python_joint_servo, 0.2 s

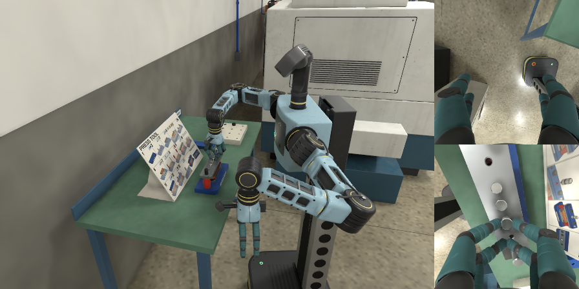R joints 88 54 -92 123 -95 89 -80, 392 -171 977, 2 -3 -100, 86 -50 3, 13, tips 19 -14 130, 19 15 130, -19 6 127, -19 -6 127. L joints 122 109 -99 119 -89 113 -79, 299 481 1081, 0 0 -100, 0 -100 0, 112, tips 19 66 131, 19 -66 131, -19 -66 131, -19 66 131. Torso joints 732. Base. Camera 379 1137 1738, 0 -88 -47, -100 1 -3
right.servo_j([1.529, 0.936, -1.603, 2.154, -1.656, 1.552, -1.394])
right.gripper.move(0.013)
right.move_thumb(0.019, -0.014, 0.130)
right.move_index(0.019, 0.015, 0.130)
right.move_middle(-0.019, 0.006, 0.127)
right.move_ring(-0.019, -0.006, 0.127)
left.servo_j([2.123, 1.910, -1.733, 2.076, -1.553, 1.973, -1.387])
left.gripper.move(0.112)
left.move_thumb(0.019, 0.066, 0.131)
left.move_index(0.019, -0.066, 0.131)
left.move_middle(-0.019, -0.066, 0.131)
left.move_ring(-0.019, 0.066, 0.131)
torso.move(0.732)
base.move(0.000, 0.000, 0.000)

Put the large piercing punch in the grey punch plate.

right.servo_j([1.527, 0.938, -1.605, 2.157, -1.662, 1.547, -1.393])
right.gripper.move(0.000)
right.move_thumb(0.019, -0.012, 0.129)
right.move_index(0.019, 0.009, 0.128)
right.move_middle(-0.019, 0.004, 0.126)
right.move_ring(-0.019, -0.003, 0.126)
